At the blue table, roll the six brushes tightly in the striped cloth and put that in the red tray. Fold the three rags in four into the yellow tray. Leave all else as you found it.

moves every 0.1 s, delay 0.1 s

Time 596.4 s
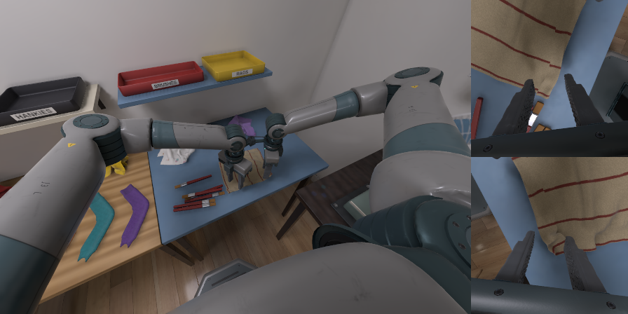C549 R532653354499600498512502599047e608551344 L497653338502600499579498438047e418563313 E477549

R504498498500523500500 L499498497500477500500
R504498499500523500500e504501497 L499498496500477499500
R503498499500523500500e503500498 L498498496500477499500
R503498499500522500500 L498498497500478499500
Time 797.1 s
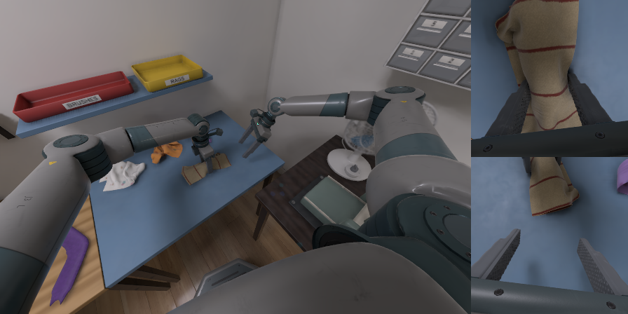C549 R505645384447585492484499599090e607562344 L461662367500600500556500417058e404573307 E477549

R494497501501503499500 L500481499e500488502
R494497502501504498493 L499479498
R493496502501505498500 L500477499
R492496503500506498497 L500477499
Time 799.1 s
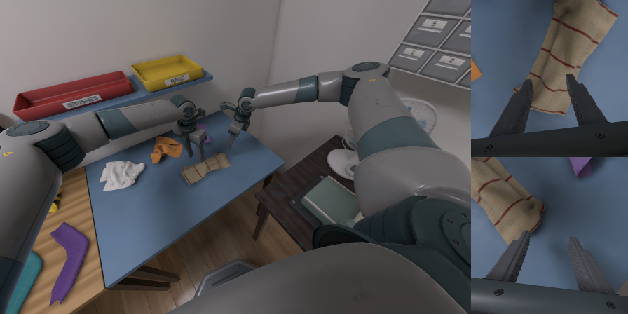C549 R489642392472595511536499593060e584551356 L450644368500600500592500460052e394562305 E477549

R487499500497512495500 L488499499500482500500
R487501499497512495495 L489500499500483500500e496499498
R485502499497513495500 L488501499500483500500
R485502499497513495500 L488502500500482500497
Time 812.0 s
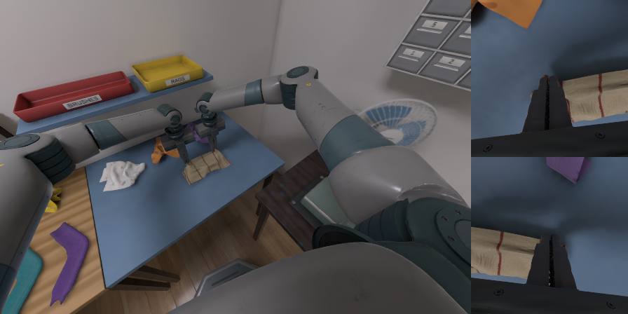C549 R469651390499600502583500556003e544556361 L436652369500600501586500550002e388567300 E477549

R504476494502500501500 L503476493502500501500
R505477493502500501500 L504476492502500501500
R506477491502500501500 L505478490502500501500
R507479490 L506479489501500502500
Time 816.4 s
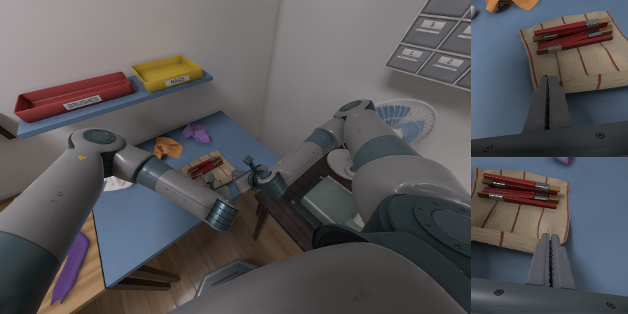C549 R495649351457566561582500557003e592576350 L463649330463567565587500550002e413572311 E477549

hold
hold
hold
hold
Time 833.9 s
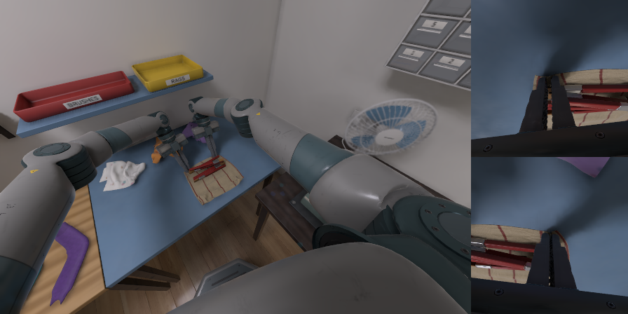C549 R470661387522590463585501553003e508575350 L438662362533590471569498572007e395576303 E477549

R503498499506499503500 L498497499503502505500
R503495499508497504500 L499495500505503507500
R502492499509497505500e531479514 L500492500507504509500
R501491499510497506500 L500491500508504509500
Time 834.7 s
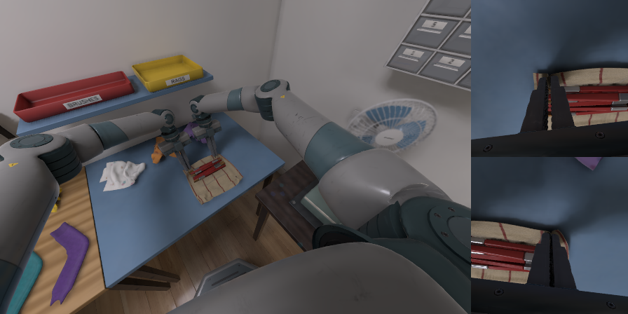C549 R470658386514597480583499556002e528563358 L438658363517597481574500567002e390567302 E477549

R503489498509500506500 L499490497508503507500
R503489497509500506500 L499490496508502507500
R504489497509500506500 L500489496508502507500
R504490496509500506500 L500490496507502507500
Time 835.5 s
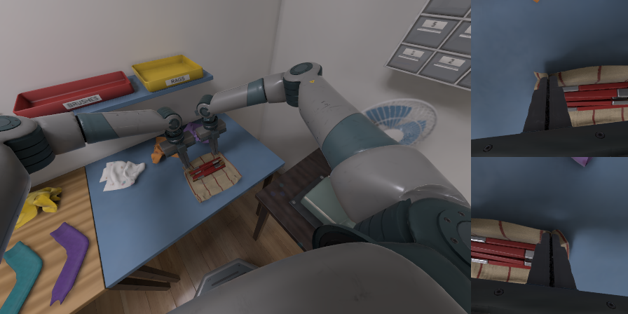C549 R471652384499600501582500557002e547553361 L439652361500600501579499561002e386555301 E477549

R507491491510500506500 L504492490509503507500
R508493490510500506500e521491499 L504492489508503507500
R507493491509501506500e518493499 L504493490508503507500
R507494492507501505500e516495498 L503494491506502506500
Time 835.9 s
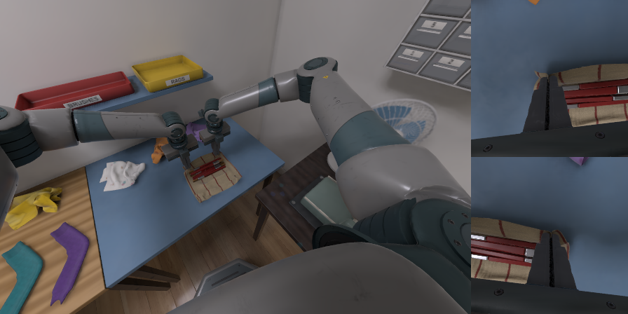C549 R473649381491599513582500557002e556550361 L441649359492599513581499558002e385549300 E477549

R505494493505500504500 L502496492505501504500e504494502
R504497495503500502500 L501498494503501503500
L499497497
hold
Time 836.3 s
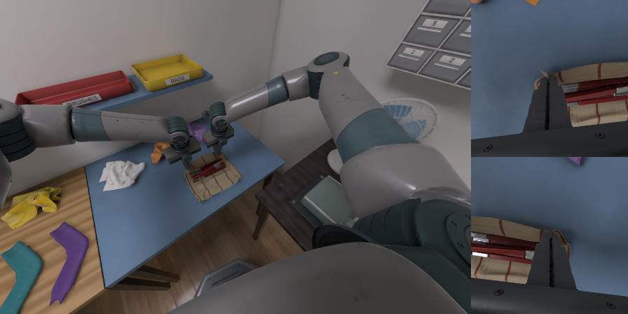C549 R474647379486597520582500557002e561547360 L442647357487597520583499556002e386546301 E477549

hold
hold
hold
hold
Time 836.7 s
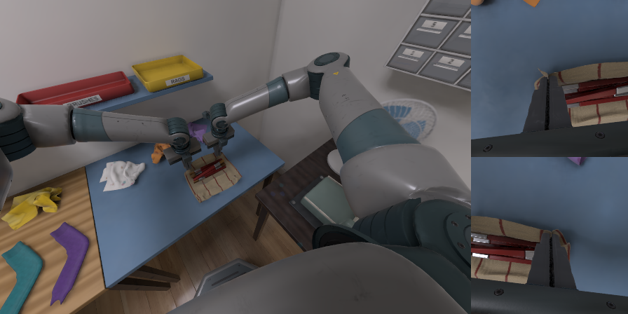C549 R474648379486597520582500557002e561548360 L442648357487597521583499556002e386546301 E477549

R502498498503500501500 L500499496502499502500
R503498497506500503500 L501499495504499503500
R505498495508501505500 L502498493507500505500
R506498494509501506500 L502498493508500506500
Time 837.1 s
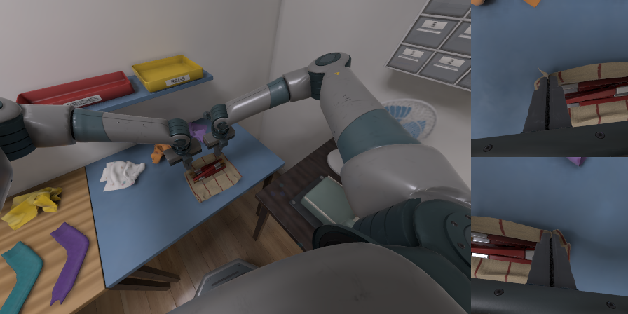C549 R475648378484596523582500557002e562548360 L442648356486596523583499556002e387545301 E477549

R506498493510501506500 L503498492509500507500
R506497492510500506500 L503498492510499508500
R506497492511500507500 L502498492510499508500
R506497492511500507500 L503498492510499508500
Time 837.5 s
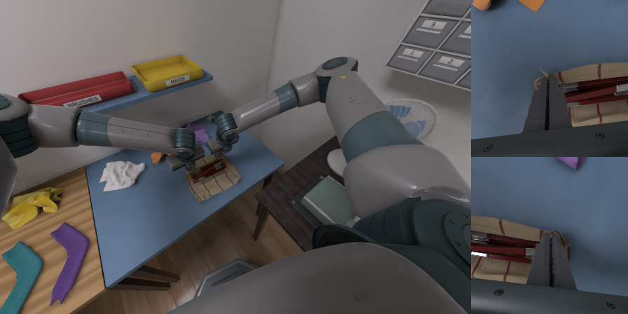C549 R476647376477591533582500557002e568551360 L444647354479592533583499556002e389545302 E477549

R506498493511501507500 L503499491510500508500
R505499493510501507500 L503499491510500508500e516505508
R505500493510501507500 L503501491510500507500e520507509
R505501493511500507500 L503502491510499507500
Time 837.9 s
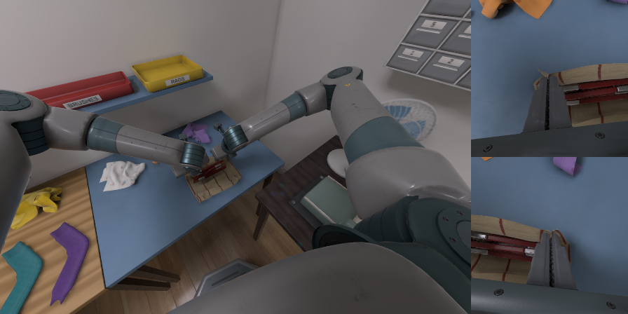C549 R478647374469584545582500557002e574556358 L445646352471584545583499555002e394546305 E477549

R505501493511500507500 L503502491511499508500
R505502492511500508500 L503503491511499508500
R505502493511501508500 L503503492511499508500
R505503493511501508500e510526493 L503504492510499507500
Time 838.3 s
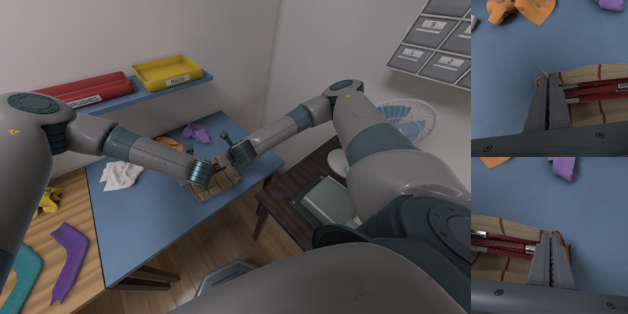C549 R479648371462575555582500557002e579565357 L447647350463575556583499556002e401549308 E477549

R505504494511501507500e508526493 L502505492510499508500
R504504494511500507500e508526492 L502505492510500508500
R504505493511500507500e508528491 L502506492511500508500
R505505493512501508500e508528490 L502506493511499508500e520530505
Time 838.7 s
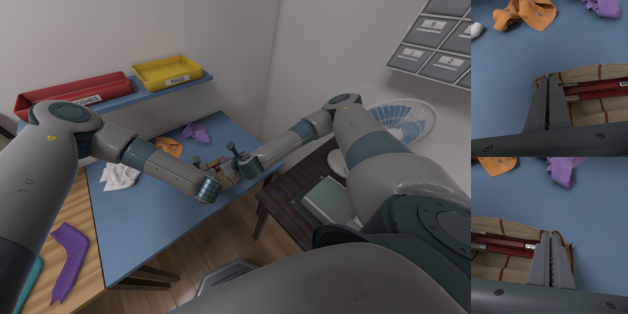C549 R481649369456563564582500557002e583574354 L448649348457564564583500556002e410555311 E477549

R505505493511501508500 L502506493511499507500e515537500
R504505494510501507500 L502506493510499507500e513535499
R503504496509500506500 L501505494509500506500e511530498
R503504496507500505500 L501504495507500505500e509524498
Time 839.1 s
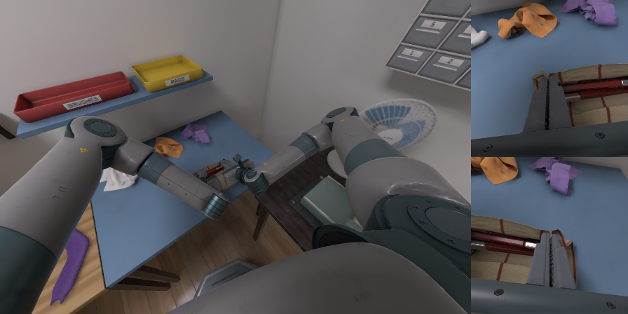C549 R482652367451550571582500557002e585584351 L449652346452551572583500556002e415566312 E477549

hold
R502501498502501501500 L499501497
R501499500
hold
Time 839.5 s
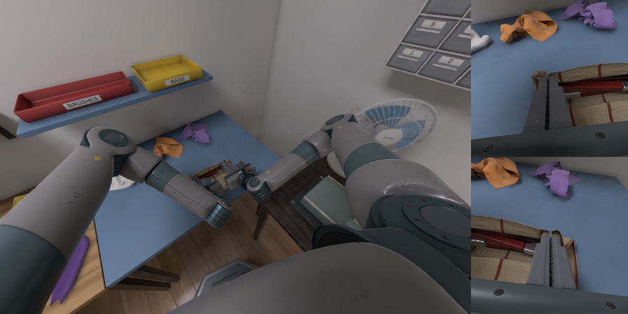C549 R482653366449543574582500557002e586588349 L450653345450544575583500555002e418572311 E477549

hold
R501499499501500500504 L499500498501499501510
R502499499501501501507 L499500498501499501507
R502500498501501501500 L499500498501499501500
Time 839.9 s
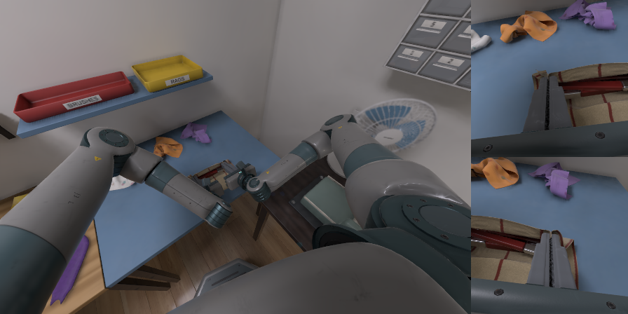C549 R482653366449543574582500557003e586588349 L450653345450544575583500555006e418572311 E477549

R501499498501500501510 L500500498501500501511
R501499497 L501499496
R502498496500500500512 L502499495500500500521
R502497494499500499500 L503497494499500499500
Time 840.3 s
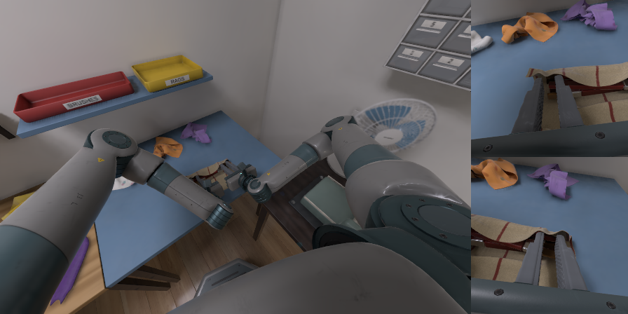C549 R483653366448541575582500557018e586589348 L450653344449542575583500556018e419573311 E477549

R503496492499500499507 L504497493498500499507
R505495490497500497500 L505495490497500497500
R507495487494500496505 L507494487495500496506
R509493485492500494500 L509493485492500494500
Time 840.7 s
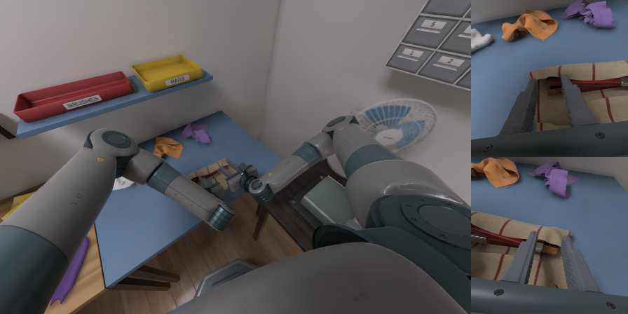C549 R485652364449544574582500557037e587588348 L451652342450545574583500556037e419573311 E477549

R511493483490500493504e503480506 L511493483490500493503e490489499
R510493484490500493500 L510493484490500493500e490488500
R509494487491500494500 L508494486491500494500
R505496491494500496500
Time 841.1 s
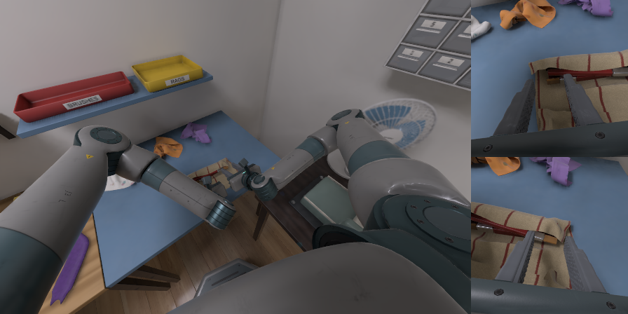C549 R488650359453556569582500557046e589582350 L455650337454557569583500556046e415570311 E477549

L502498496
hold
hold
hold
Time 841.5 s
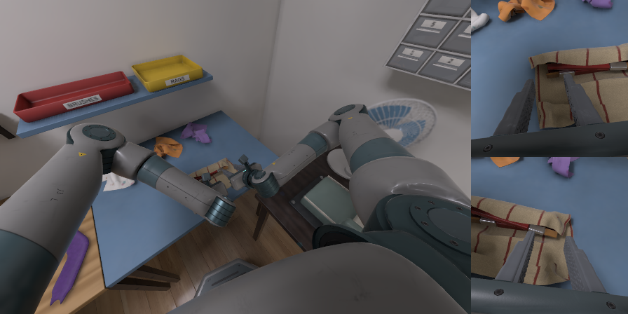C549 R490649357455561565582500557046e589580350 L456649335456561566583500556046e414569311 E477549

hold
hold
hold
R499499498
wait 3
R500499499497500497500 L500499498497500498500
R501499499494500495497 L501499498493500496500
R501498499491500493500 L501498499491500493500
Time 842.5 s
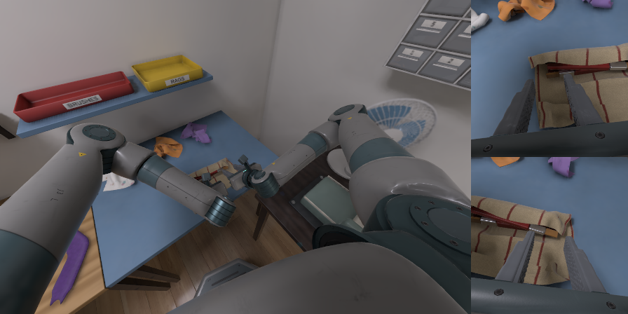C549 R490650356455562565582500557046e589579350 L456649335456562565583500556046e413569311 E477549

R502498499489500492500 L501498499489500492497
R503497499488500491500 L501498499488500491500e476486494
R503497499487500491500 L501498498487500491500
R504498499486500490500e492470507 L502498498486500491500
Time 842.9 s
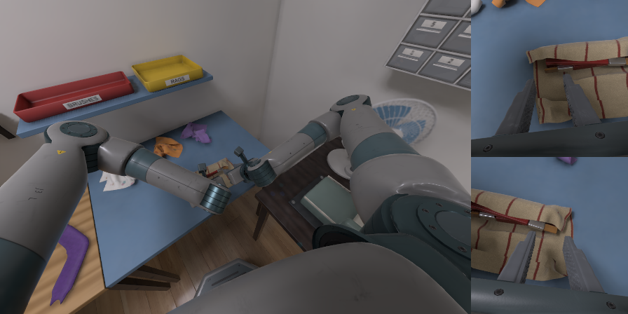C549 R490649357462573556582500557043e588572353 L457649335462574556583500556043e406565309 E477549

R503498499486500490497e490470507 L502498498486500490497
R503498498486500490500 L502499499486500490500
R503499498487500490496 L501500498487500490500
R502501498487500490500 L501501498487500491500
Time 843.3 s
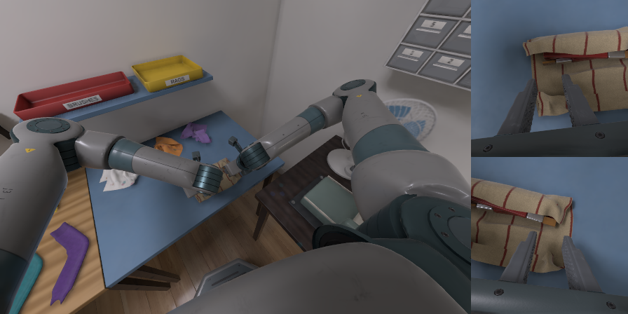C549 R492649356471586542582500557040e585561355 L458649334472586542583500556040e397561307 E477549

R502502499486501490500e484479506 L501502498487500491500
R502503499486501490500 L501503498486500490500
R502503499486500490500 L501504498486500490497
R501504498486500491500 L500504499486500490500
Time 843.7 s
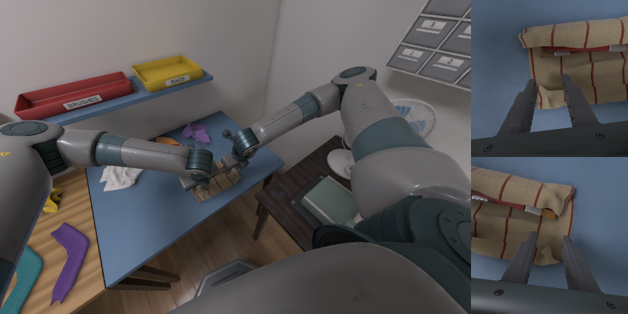C549 R493650356482595527583499556038e580554357 L458650334482595526583500556040e391561303 E477549

R501504499487500491500 L501504499488500491500
R501503499489500493500 L500503499490500492500
R500502499492500494500e485495503 L501502498492500494500e494504496
R500501498495500496500 L500501498495500496500
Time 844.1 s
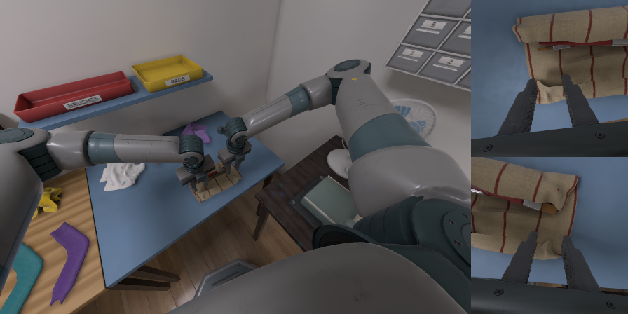C549 R493652356492599511582500557038e575551358 L459652334493599511583500556040e386563300 E477549

hold
hold
L500499499
hold
hold
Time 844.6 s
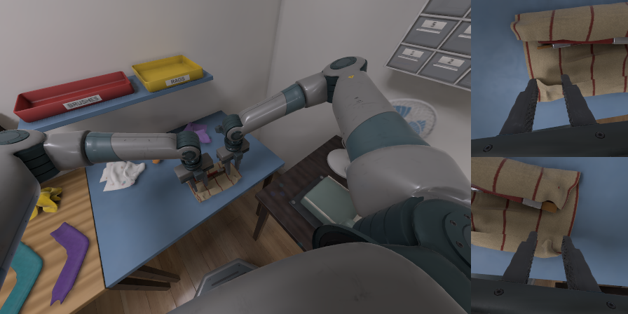C549 R493652356496600506582500557038e572550359 L459652334497600506583499556037e385564300 E477549

hold
R500499499500500500497 L500500498500504500500
L500500498499509500500
R500499498 L500500498499513500500
R500500498 L501500499499514500500
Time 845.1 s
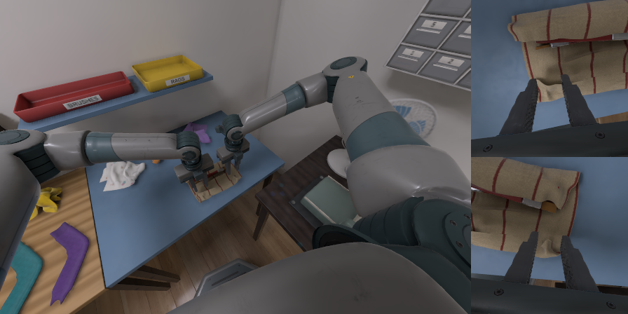C549 R493652356496600506582500557035e572550359 L459652334497600506586500550037e385564300 E477549

L501500499499516500500
R500500498 L502500498499517500500
R500500498 L501500498499519500500
R500500498499500499500 L501500498498520500500e501497501
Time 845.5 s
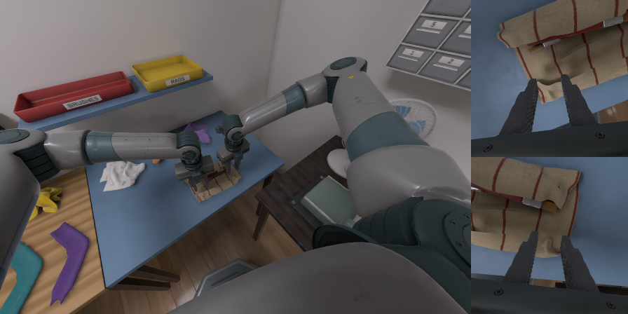C549 R493652356496600506582500557035e572550359 L460652334498600505595501532037e385563300 E477549

R500501498 L501500498498521500500
L502500498498521500500
R500501498 L502500498499522499500
R500500497 L502500498499522499500
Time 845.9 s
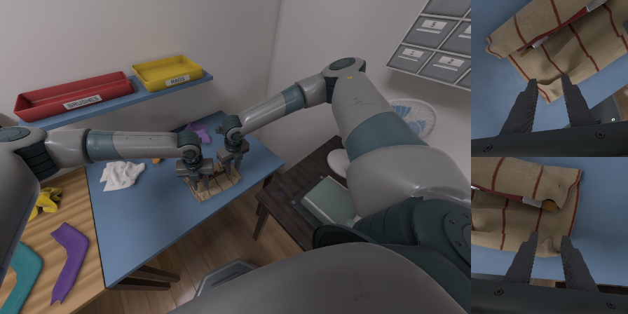C549 R493653356497600505582500557035e572550359 L460653333499600503600501506037e385562300 E477549

R500500497 L501500498499522500500
R499500498499500499500 L501500498499522500500e503497502
R500501498 L501501498499521500500
R500501498 L501501498499520500500
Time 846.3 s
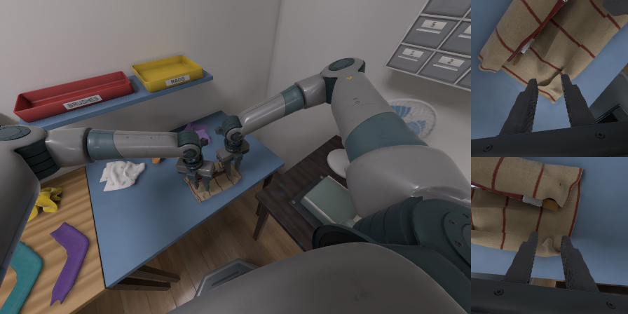C549 R493653355497600505582500557035e572550359 L461653333500600501598500478037e386562301 E477549

R500501498 L501501498499519500500
R500501498 L502501498499519500500
R500501498499500500500 L502501498500519500500
R500501498499500499500 L502501498500519500500
